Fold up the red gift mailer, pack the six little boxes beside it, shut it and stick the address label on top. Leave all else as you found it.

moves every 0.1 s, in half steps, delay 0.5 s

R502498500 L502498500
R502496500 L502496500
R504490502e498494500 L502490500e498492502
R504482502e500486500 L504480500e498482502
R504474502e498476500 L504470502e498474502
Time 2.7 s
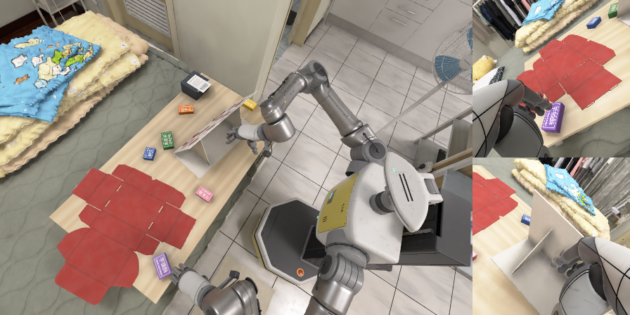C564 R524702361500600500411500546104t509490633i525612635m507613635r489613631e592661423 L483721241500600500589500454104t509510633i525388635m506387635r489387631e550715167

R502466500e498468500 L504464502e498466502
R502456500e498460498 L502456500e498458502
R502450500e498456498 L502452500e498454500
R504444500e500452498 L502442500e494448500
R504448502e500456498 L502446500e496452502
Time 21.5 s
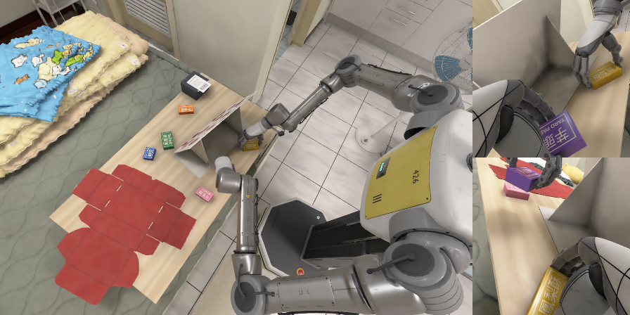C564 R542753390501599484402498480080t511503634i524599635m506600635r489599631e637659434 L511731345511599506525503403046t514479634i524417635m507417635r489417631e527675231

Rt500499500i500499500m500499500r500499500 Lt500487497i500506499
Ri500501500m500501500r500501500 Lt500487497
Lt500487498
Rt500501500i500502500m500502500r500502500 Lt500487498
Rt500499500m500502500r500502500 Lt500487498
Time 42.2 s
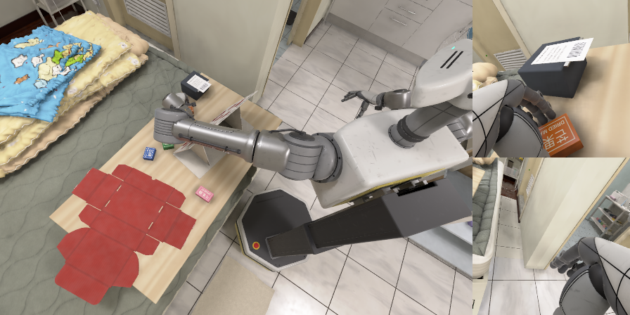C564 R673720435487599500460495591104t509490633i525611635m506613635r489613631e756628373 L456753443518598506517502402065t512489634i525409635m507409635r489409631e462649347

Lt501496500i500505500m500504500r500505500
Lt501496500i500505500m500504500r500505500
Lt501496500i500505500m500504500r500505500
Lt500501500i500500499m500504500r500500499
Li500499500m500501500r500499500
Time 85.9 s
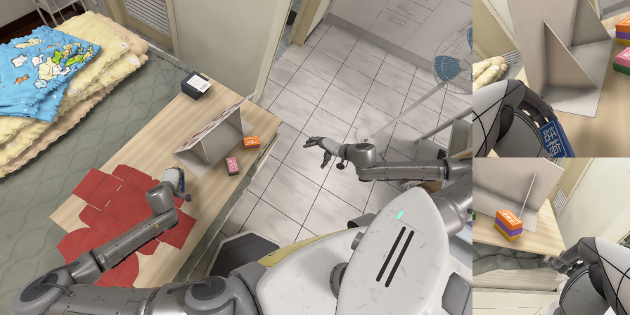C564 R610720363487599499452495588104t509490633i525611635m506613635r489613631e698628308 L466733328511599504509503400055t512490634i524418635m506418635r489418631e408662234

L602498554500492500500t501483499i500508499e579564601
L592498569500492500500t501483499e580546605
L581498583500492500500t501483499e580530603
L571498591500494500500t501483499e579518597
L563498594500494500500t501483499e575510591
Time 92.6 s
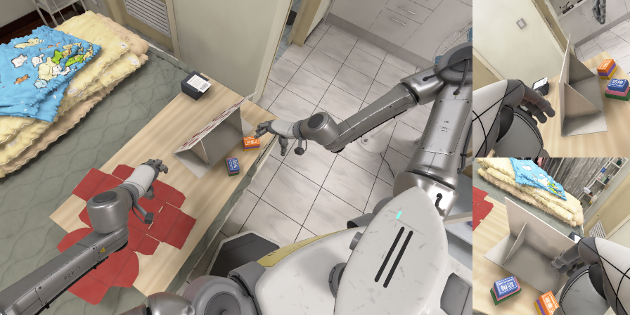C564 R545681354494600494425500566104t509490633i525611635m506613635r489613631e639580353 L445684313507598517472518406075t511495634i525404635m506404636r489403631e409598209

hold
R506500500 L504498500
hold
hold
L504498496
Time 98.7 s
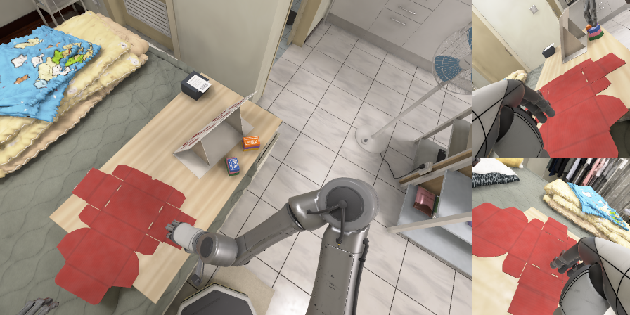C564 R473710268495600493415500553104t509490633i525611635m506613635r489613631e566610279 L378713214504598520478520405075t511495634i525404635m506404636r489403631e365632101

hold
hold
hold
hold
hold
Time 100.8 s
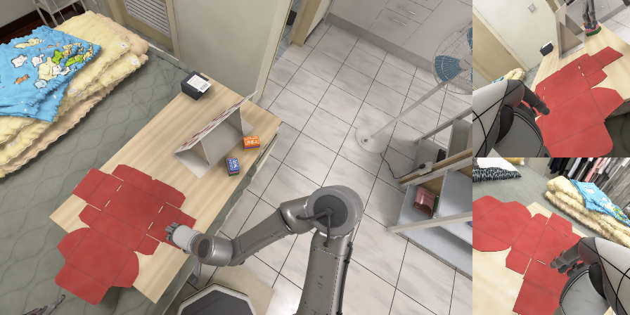C564 R466718267495600493415500553104t509490633i525611635m506613635r489613631e559616279 L377719215505598521477522405063t510504634i517397636m506453580r489457572e365641100

R402528489502498502500e400534489 L469512521510504498500t503490490i500506494
R396530488502498502500e398540484 L471514523510506496500t502494494i500504496
R406528489e413538483 L473510525510506496500t501497496i500503498e481522533
R422524491e429534482 L477510521510504496500e483534521
R432520492e439532482 L481510515508504498500t500499499e486542510
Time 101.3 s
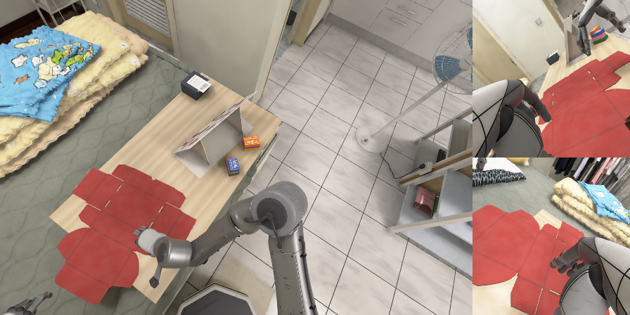C564 R438725265496600492414501552104t509490633i525611635m506613635r489613631e529621279 L366722222509595531474532409038t513488629i517414627m506453580r489457572e362638109

R428520491e433532476 L481510515508504498500t501498500e486552508
R414524491502498502500e423538467 L479520515508504496500t500499502i500503500r500500499e484566505
R412526491e423538461 L479530515510504496500t500494501i501508499m500500498r500499497e486570506
R442516494e451528474 L490540510508502498500t500501500i500500501m501500500r500499500e488566506
Re482514491 L502546502506502498500t500496498i500502499m500500499r500500499
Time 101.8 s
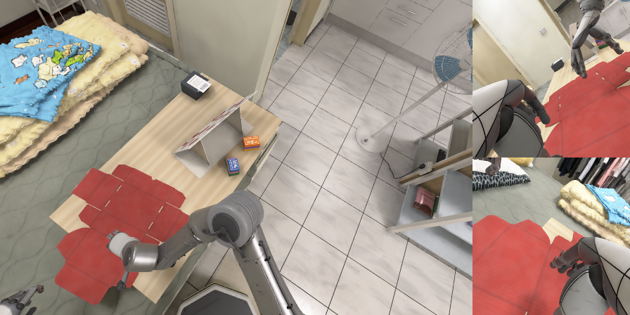C564 R415733262497600492414501551104t509490633i525611635m506613635r489613631e508628274 L359725228512592538471540413029t514482622i517419623m506453580r489457572e358644115

L516546497t500501499i499495501m500500501r500500502
L520542495e496546500
R502498500500500502500 L514526494m500500501r500500501
Li500499500
hold
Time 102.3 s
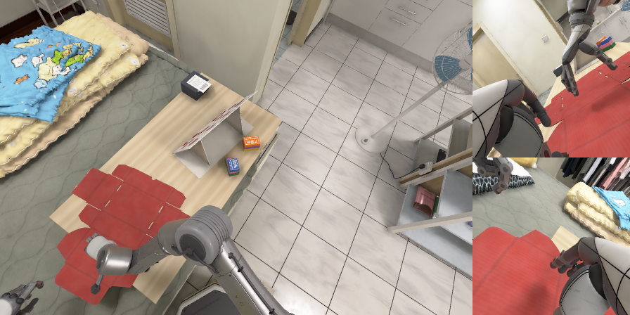C564 R398738261497600493413501550104t509490633i525611635m506613635r489613631e494634267 L355734231516589543470546417025t515479623i517423623m507453579r489456571e355659116

hold
hold
R504502500
R502526500
R502552500
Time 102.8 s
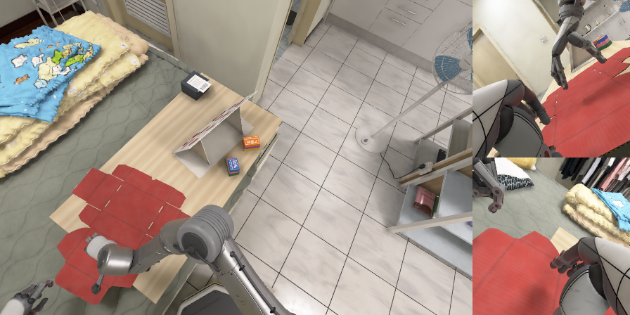C564 R399738261496600493413500550104t509490633i525611635m506613635r489613631e494635268 L358740230516588544470547417026t515479622i517420624m507453580r489456571e355664115

R502566500e486566510 L502500500
R502566500e486562506
R502556498e490558506
R504542498e502556512
R504522498
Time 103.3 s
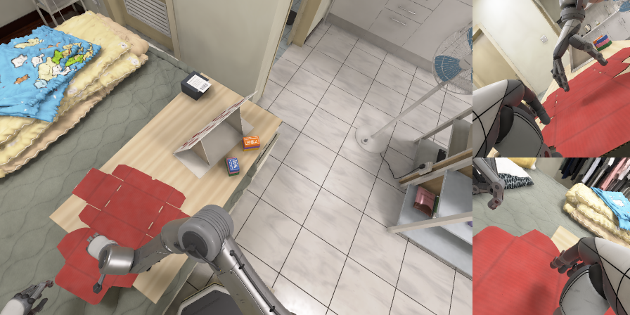C564 R399743261496600493413500550104t509490633i525611635m506613635r489613631e494640269 L358740230516588544470547417026t515479622i517420624m507453580r489456571e355664115

hold
hold
hold
Rm500500502
hold
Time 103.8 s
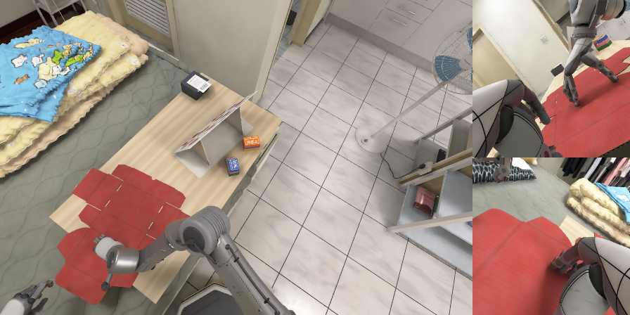C564 R399754261494600494414498550104t509490633i525611635m506613634r489613631e494652272 L358740230516588544470547417026t515479622i517420624m507453580r489456571e355664115

L502502500
L504520504
Rm500501502 L504542510e496546508
Rt500502500 L506556514e498564510
L506558512e500564510
Rt501504501m500501502 L506556512e502562510
Rt501505501 L508552514e504560510
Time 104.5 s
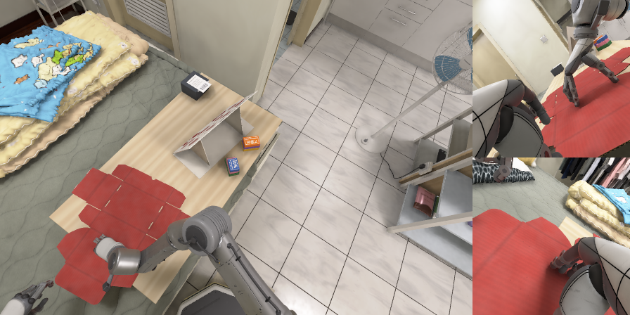C564 R398754261493600495414497550104t509489632i525611635m507612635r489613631e494653272 L358741230516588544470547417026t515479622i517420624m507453580r489456571e355665116

L513538526e501548518
Rm500501502 L517516537e499532524
L513500528e497512520
Rm500502501 L508490514e500504504
L502480502498500502500e498486500
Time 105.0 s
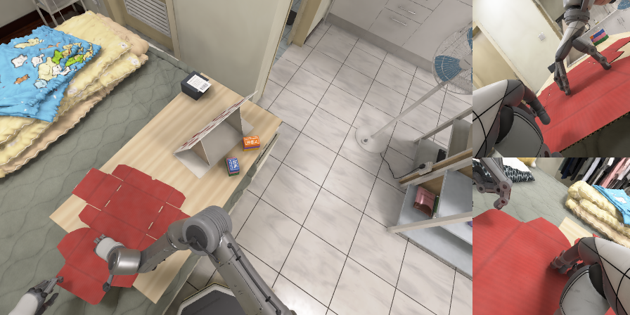C564 R398754261493600495414496550104t509490632i525611635m507612635r489613631e494653272 L359756234517588544470547417026t515479622i517420624m507453580r489456571e355681118

L502472502494500504500e494468506
Rm499502501 L504462506492500504500e489448518
L506458512490500504500e489438522
L509454518490500504500
L513454526488500506500t501497499
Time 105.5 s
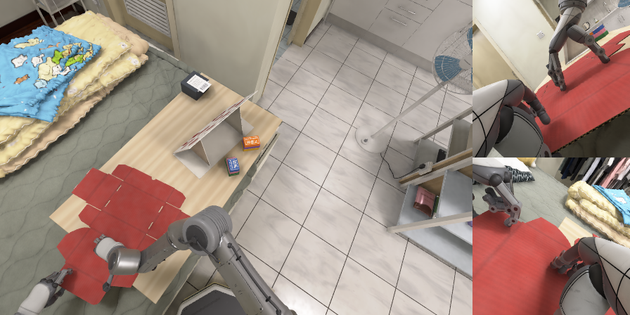C564 R398753261493600495414496550102t509493633i525611635m507612636r489613631e494653272 L362757239516588544470547417027t515479622i517420624m507453580r489456571e355684121

L517460535488500506500t501495499
Rm500502500 L520462545486500506500t501493499
L524472551486500506500t501492499
Rm501502500 L526480555486500506500t502491499e501434586
L528492555484500507500e503452586
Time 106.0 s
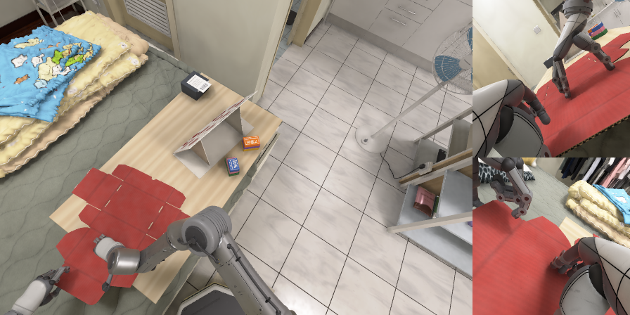C564 R398753261494600495414497550102t509493633i525611635m506612636r489613631e493652272 L363749242514592537468539414031t514483623i517420624m507453580r489456571e352669127

L528500555480500509500t501492499e503482578
R504516498m501501501 L526512551480500509500e504504570
L520520545484498507500t501493499
L519522539486498506500
Rm501501502 L515524531490500504500
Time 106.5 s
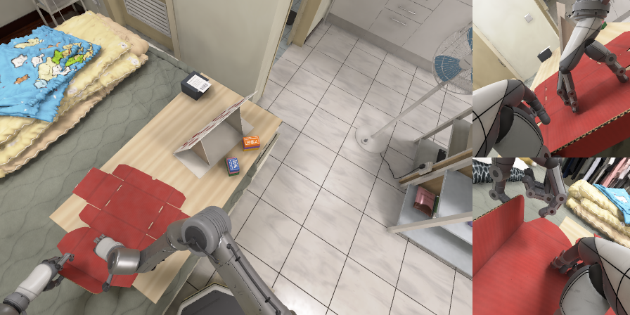C564 R398753261494600495414497550102t509494633i525611635m506613635r489613631e493652272 L368742253510596525467527410028t515481622i517420624m507453580r489456571e352654145

L511516520494500504500
L502506502500500502500
Rm501501501 L485482467514500496500t501497500
L470464431526500489500t500499500
Rm501501501 L459470411530500489500
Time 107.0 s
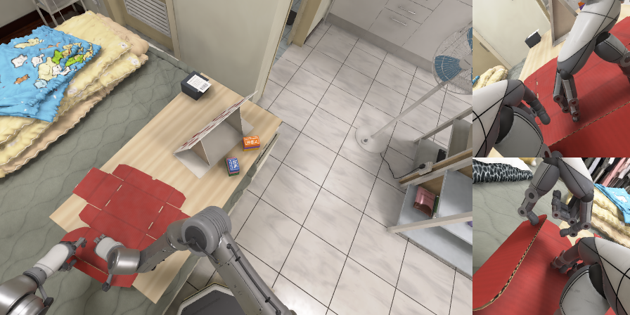C564 R398753262494600495414498551102t509494633i525611635m506613635r489613631e493652272 L373746263504599510466511407025t515477622i517420624m507453580r489456571e353656160

L461488411526500491500t500502501
Rm501500501 L474500433516500493500t500503501e499542410
L489500466t499504501
hold
Lt500502500
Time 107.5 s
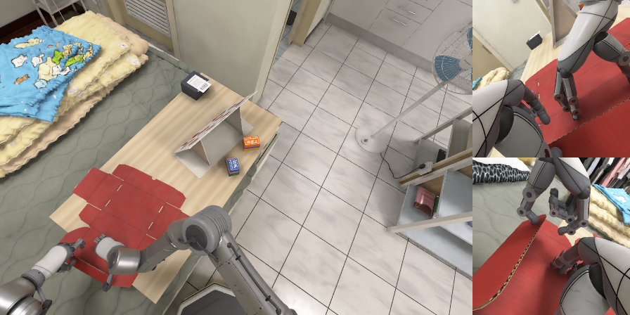C564 R398753262494600495414497551102t509494633i525611635m506613635r489613631e493652272 L369742256507598520466521408022t516474622i517420624m507453580r489456571e352653145

L502500500
hold
hold
hold
R504494498 L502446504t500503500i500497500
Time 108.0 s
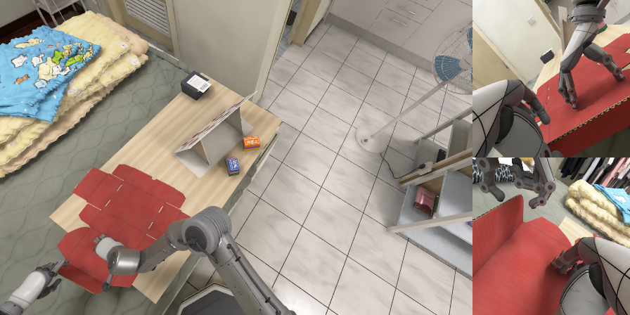C564 R398753262494600495414497551102t509494633i525611635m507613635r489613631e494652272 L364742245511595530467532411026t515478623i517420624m507453580r489456571e352658133

R504472498 L506400512496500502500t499506504i500494504
R504452496t500498500m501499501 L518402547484496503500t498510507i500492507
R506440496t499496500m500499499 L535436583470494505500t497514510i500492509
R512424500500500500500m499500499e508428486 L542466616460490507500i500493507
R522406505502500502500m499500499e522414489 L542486628458488507500t498509504i500491505
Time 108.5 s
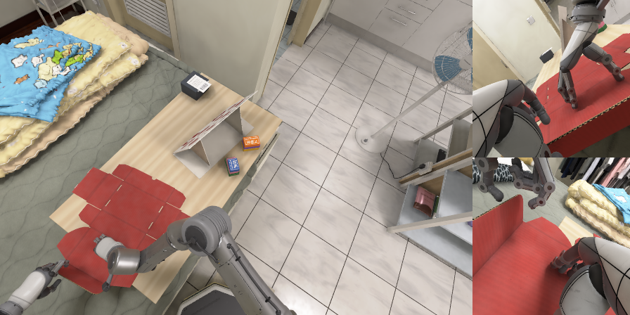C564 R398753262494600495414497551102t509494633i525611635m507613635r489613631e494652272 L364741245511595529468531411027t515479622i517420624m507453580r489456571e352657132

R556414506508498506500e557432516 L533494593470492507500t499506501i500488502
R594442507514496512500e594472549 L519494541t498510500i500488501
R620466508517496517500e616506566 L506496502498498502500t498511499i500489499
R626476510517496517500e622520562 Lt498510499i500492498
R626482512517496517500e622522552 Li500496499
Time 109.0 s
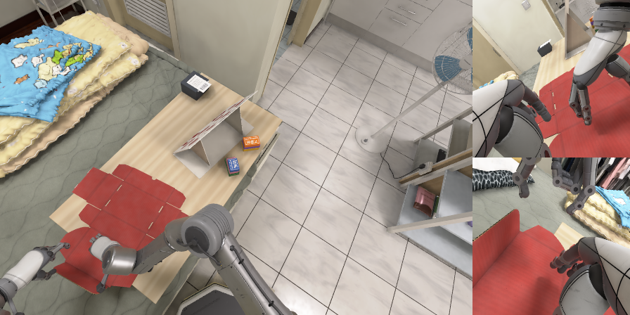C564 R400739262495600493414499550104t509490633i525611635m507613635r489613631e497636270 L370724263507599508472510405049t511495633i516407634m507453580r489456571e354648156

R622484512515496517500e625526544
R586490507510498512500e585520527
R540496503e540512511
hold
R500500498500500498500 L500500498
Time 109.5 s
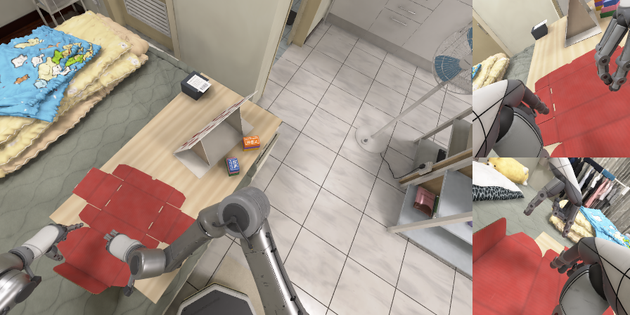C564 R424727264482598507414481547104t509490633i525611635m506613635r489613631e526634284 L373723270505600499474500403071t509510633i516392635m507453580r489456571e355647163

L502498500
hold
hold
hold
R502500502
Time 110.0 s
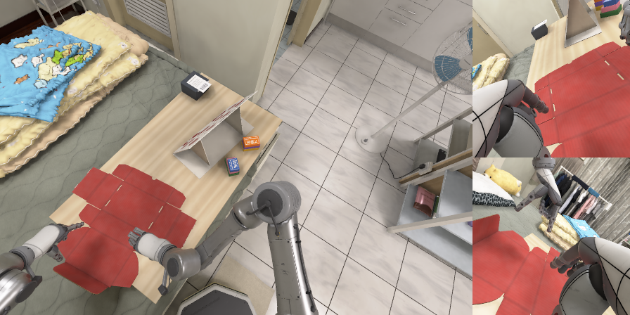C564 R438725266475596512415472544104t509490633i525611635m506613635r489613631e537637287 L373724271505600499474500403073t509510633i516389635m507453580r489456571e355647163

hold
L504498500
hold
hold
hold
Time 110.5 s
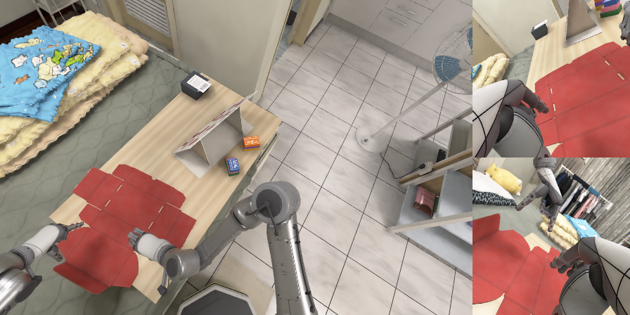C564 R438725266475596512415472544104t509490633i525611635m506613635r489613631e537637287 L373724271505600499474500403073t509510633i516389635m507453580r489456571e355647163

Ri498502499m499487500r500495501
Ri495501499m498459489r499471498
Ri493502499m499441464r499437475
Ri494503499m501452448r500438447
Rm502477459r504466448
Rm501495480r502492469
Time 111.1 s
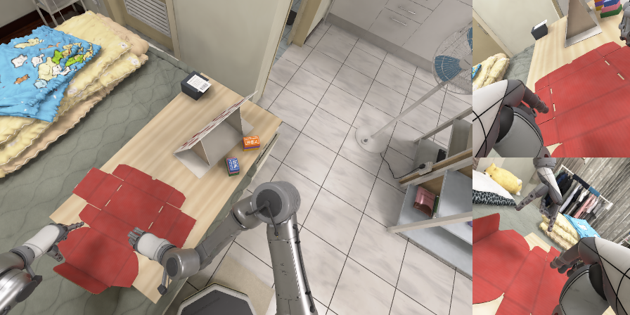C564 R438725267475596512415472544104t509490633i524611635m506610635r489612631e537637287 L373724271505600499474500403073t509510633i516389635m507453580r489456571e355647164

Rr500501489
Rr500500495
Rt501504500i500494501 L504492504500500502500
R502506498t501507501i500491501 L511470532500496504500
R502516498t502510501i500489501 L518454563502492506500e518484559
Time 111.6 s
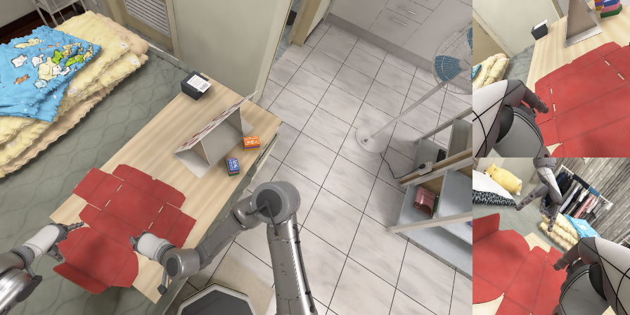C564 R438725267475596512415472544073t509490633i516612634m507547582r489544577e537637287 L373724271505600499474500403073t509510633i516389635m507453580r489456571e355647163

R504522500t502510500i500490500 L521490581502490508500e523500579
R504522502t502511500i500489498 L521546577502490508500e523526585
R502522500t502510496i500489494 L514598549
R500520498t502510493i500490491 L505612518502496502500
R500522496t503510490i500491490 L500580498
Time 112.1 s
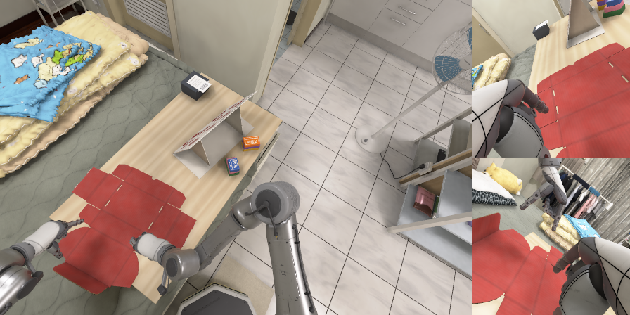C564 R437727266476596513415473544062t510497634i516603635m506547581r489544572e537638287 L374719277503600499477500403073t509510633i516389635m507453580r489456571e357645169

R500520496t503509492i500496495 L502532494
R504520498t501503496i500496498e492518502
R504520500t500501498
R502520500t500500499i500498499
R502522500t500502499
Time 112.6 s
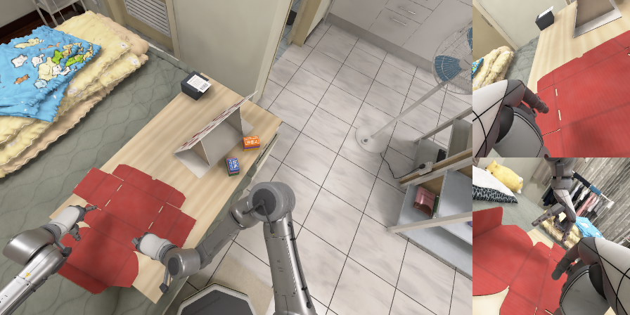C564 R437733267476596512415473544035t513515627i517585626m506547581r489544572e536644289 L376738288500600499482499402073t509510633i516389635m507453580r489456571e360656182

R502522500t500502501i500499500
R502522498t500502501i501495499m500500499r500500499
R502520498t500500499i500499500
R502520498t500501499i500499499
R502512500i499503501
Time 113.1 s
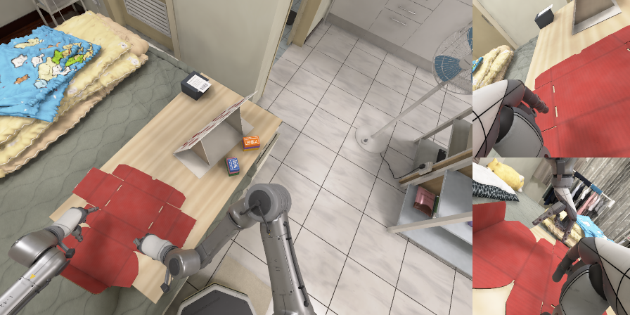C564 R437738267475596512415473544029t515519622i517581623m506547581r489544572e534649289 L376739288500600500482500402073t509510633i516389635m507453580r489456571e359656181

hold
hold
hold
hold
hold
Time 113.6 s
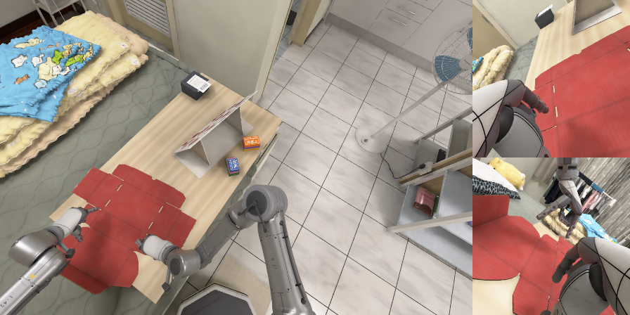C564 R437744267475596512415473544026t515521622i517579623m506547580r489544571e534654290 L376739288500600500482500402073t509510633i516389635m507453580r489456571e359656181

R500498498
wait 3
R502532500e490528500 L502532500
R502562500e488554502 L502566500
R500566500e490560502 L502580500
R498546502e494544502 L502562498
R498522500 L504544496
